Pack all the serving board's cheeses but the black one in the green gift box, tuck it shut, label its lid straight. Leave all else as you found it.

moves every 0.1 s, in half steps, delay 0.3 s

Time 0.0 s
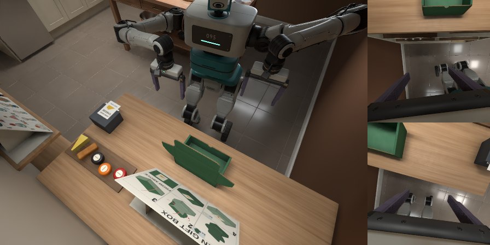C556 R479673407500600500410500543128e427624459 L579665390500600500410500543128e648594421

hold
R500494500 L500494500
R500482500e500482500 L500482500e500482500
R500466500e500464500 L500466500e500464500
R500454500e500454500 L500454500e500456500
R500448500e503454499 L500448500e499456502
R500454500e501458498 L500454500e499458502
R500460500e500460500 L500460500e500460500
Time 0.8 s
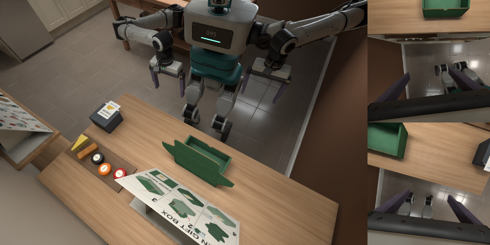C556 R479666407500600500410500543128e428617459 L579658390500600500410500543128e648588421

R500468500e498464499 L500468500e501462498
R500480500e497472501 L500480500e501470496
hold
hold
hold
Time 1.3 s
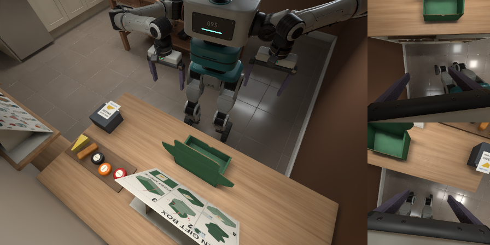C556 R479656407500600500410500543128e427607459 L579648390500600500410500543128e648577421

hold
hold
L500500500e496492505
Le492480514
Le488472519
R515496501501508492500e499492504 L486496503503490508500
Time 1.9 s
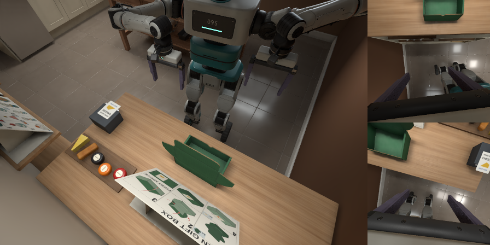C556 R479656407500600500410500543128e427606459 L579648390500600500410500543128e647577421

R548492503502522473500e491492512 L459488508510468525500
R577484506504534455500e483510517 L437478508514448542500
R592474507506544445500 L424468508519438550500
R594464506509548442500 L420458502524434554500
R591450502515550439500e480542518 L421446494529434554500
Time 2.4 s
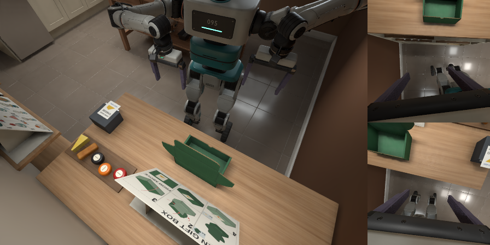C556 R486654407513599500416511552128e426606461 L573646391487599504405487527128e649576424

R584436498519550439500e483542517 L427436485531436553500
R571426493523548438500e481536523 L436426476535438554500
R560418489527548440500 L448420468540440554500
R552412486532546439500 L457416462541442554500
R541406481533544440500 L468412456543444555500
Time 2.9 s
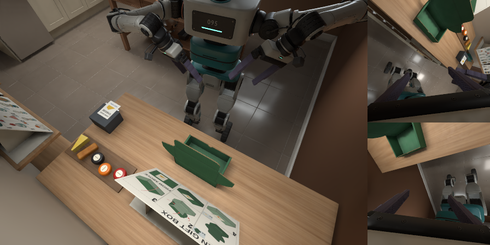C556 R510641407562578493463538585128e421616466 L552632390439579504426445461128e658589426

R526404478538544440500 L479410449546448554500
R511404472540542438500 L492410443550450555500
R498406467542540439500 L504414439552452556500
R487410461542538439500 L516418435553456557500
R477412459544538440500 L526422431553458557500
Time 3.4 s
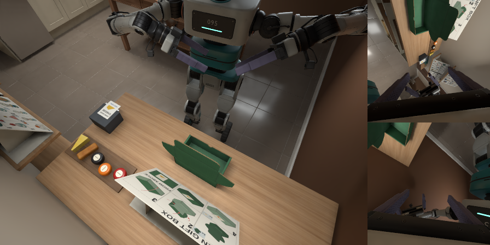C556 R521616402589538477521512597128e417622472 L543608378409540488490451413128e664603429

R467420458545536438500e486492531 L535430430555460559500
R452428456546534436500e484488537 L544442429556464560500
R440440454548532437500e482482536 L553454428556468560500
R432452453548530437500e485474539 L557466428556470560500
R426462453546530434500 L559478428558470561500
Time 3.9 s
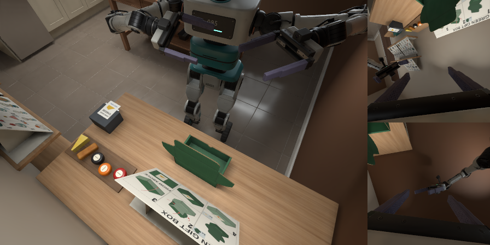C556 R515593391587500451543453577128e413621480 L550587360408502461539511409128e666602435

R419472454546530434500 L562490432558472561500
R411488458546530434500 L563506436558474561500
R409504463546530434500 L559520439560476561500
R406520466547530432500 L555536444560478561500
R404532470547532432500 L552548447560478561500
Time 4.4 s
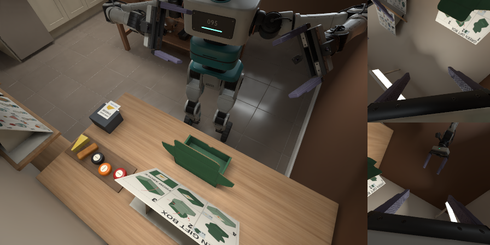C556 R494582379562480424514408536128e410611491 L566581340427485433533577446128e667604438

R405546479546532434500 L546558453561478559500
R406562488546534434500 L538572463563478558500
R408578499547536432500 L529584475564478556500
R413590514546538434500 L519596484565476555500
R419602527546540436500 L511604493566476553500
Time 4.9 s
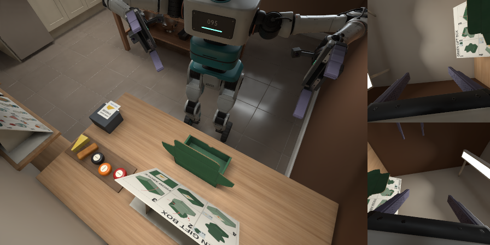C556 R468590372525489404456410499128e410602500 L580594326450496414485599504128e667606435

R426610538546542436500 L504606506567476549500
R433616552547546439500e500496517 L497610518567474544500
R441622570548550441500 L490614533568472541500
R451624589548552446500 L488612549570472535500
R460622607549554450500 L487606563568470528500
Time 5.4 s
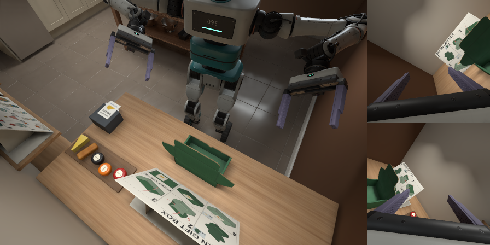C556 R446617379492526404409458496128e409602507 L583621324464531412436560548128e666610429

R469606610543552459500 L487594568561470521500
R479582595537542469500e499500513 L490574560550476515500
R488554566527530480500e500496506 L494548543535484509500
R495524530e503494499 L497522518
Re501496496 L499506504504500500500
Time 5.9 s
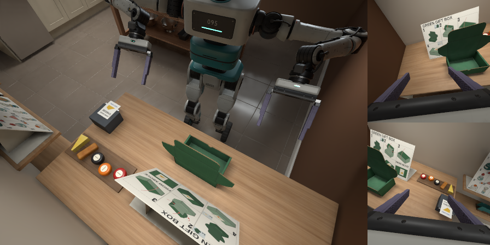C556 R435648405474569433406497534128e409604512 L580649339471570435412507546128e662618420

hold
R501500498
R501500498501500498500
hold
hold
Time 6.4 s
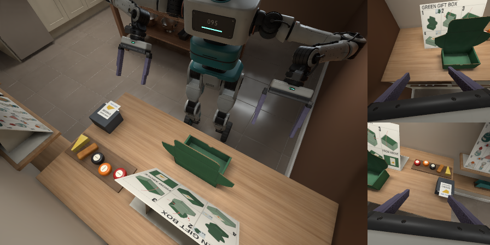C556 R434653411472576442409500543128e409604512 L580653343473577442410500543128e661620419

B497500504
B485500516
L502498501 B469499533
R505496504499500502500 L507496505 B456498547
B450498554
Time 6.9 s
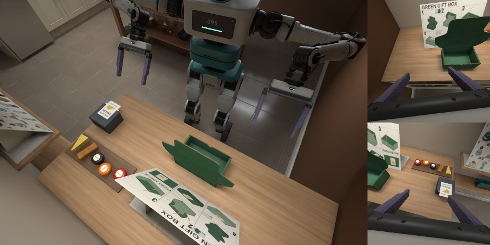C556 R435653411474577442409500542128e410604512 L581654344473577442409500542128e663620423

L501500503 B451498552
B460498543
B475499527
L497502497 B493500512
R495504496 L495504492 B512500511
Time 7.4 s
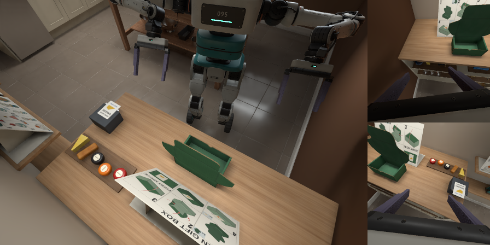C556 R460653415484577438403500525128e417604509 L617653376484576438403500525128e683619470

L497504492 B528500523
R500502494 L501502496 B541501537
B550502547
R503502497 B555503551
B553503550
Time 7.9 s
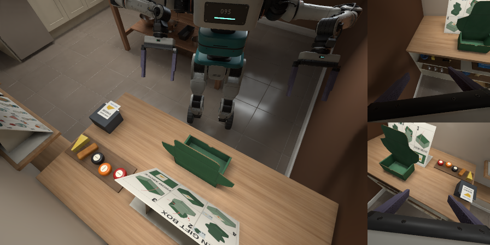C556 R468653405489576436401500517128e417604491 L627653378489576436402500517128e685620473

B546502544
L501500503500498500500 B534501534
B519501519
B507500502
R498496506 L497496503 B508500485
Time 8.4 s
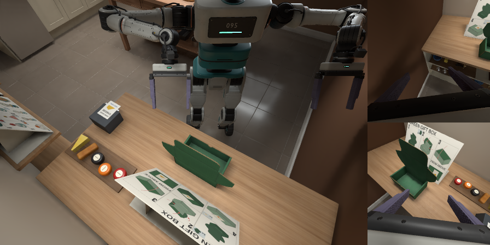C556 R487654363500577436400500499128e421604441 L648654365501577436400500499128e689620470

B518499469
R497502497 L497502492500502500500 B530499454
R498504495 B538498443
B543498436
R497500501 B544497433
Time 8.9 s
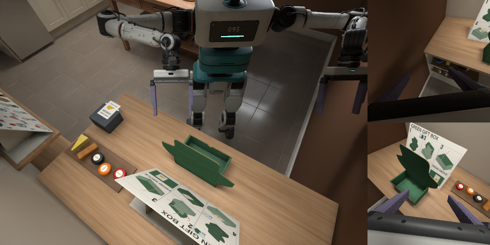C556 R482653359498576436400500503128e418604442 L643653354498576435400500503128e687620450

L498500499 B542497435
B538498442
B531499454
L504498501 B521499468
R502498501 B509500484
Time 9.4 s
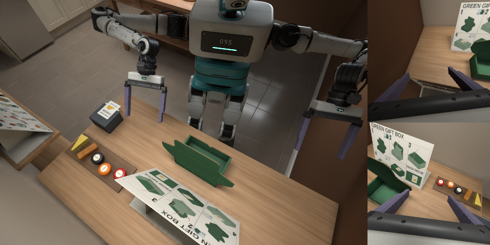C556 R450653356482577438404500527128e410604453 L605654312482577438404500528128e672620395

R504498501 L505498504
L505498504
hold
hold
hold
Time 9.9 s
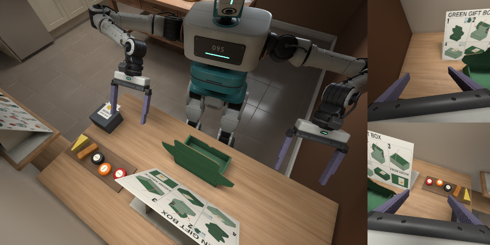C556 R441653357478577440406500535128e408604456 L592653301477576440406500535128e667620383

R500500500
hold
hold
hold
hold
hold
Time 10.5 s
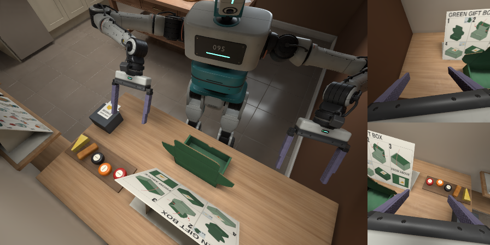C556 R441653357477577440406500535128e408604456 L592653301477576440406500535128e667620383

R483518483502490501490
R465538463504480500474
R450554447507474498500
R442562439509468499460
R439566436508464501469
R439566436506464500480
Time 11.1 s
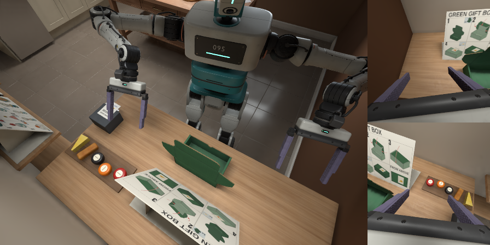C556 R434660350485579440403499523118e407607456 L592653301477576440407500535128e667620383

R439564436506466500500e505510446
R437564435508466501500e510510433
R440562439508466501500
R441560441506468500500
R448552446504472500500
